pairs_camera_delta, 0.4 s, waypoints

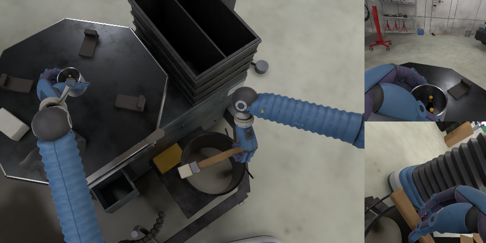R 207 101 1092, -23 42 88, 43 85 -30, 23, tips 14 26 145, 22 64 142, 5 64 143, -11 60 138. L -330 -126 883, 30 -38 87, 90 41 -13, 70, tips 15 0 146, 23 -84 143, 6 -86 143, -11 -84 137. Camera 1405, 1 -34 -94

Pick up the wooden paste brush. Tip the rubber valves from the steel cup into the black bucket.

R: position x=+2 y=-1 z=+0 rotation rx=-0.5 ry=+0.4 rz=+0.1 grip=-15 thumb thumb_x=+3 thumb_y=+39 thumb_z=-6 index index_x=-3 index_y=-25 index_z=-10 middle middle_x=+1 middle_y=-13 middle_z=-5 ring ring_x=+0 ring_y=-5 ring_z=-2 | L: position x=+2 y=+0 z=+0 rotation rx=-0.1 ry=+0.4 rz=+0.2 grip=-15 thumb thumb_x=+1 thumb_y=-34 thumb_z=+1 index index_x=-2 index_y=+26 index_z=-5 middle middle_x=+0 middle_y=+17 middle_z=-4 ring ring_x=+0 ring_y=+7 ring_z=-1
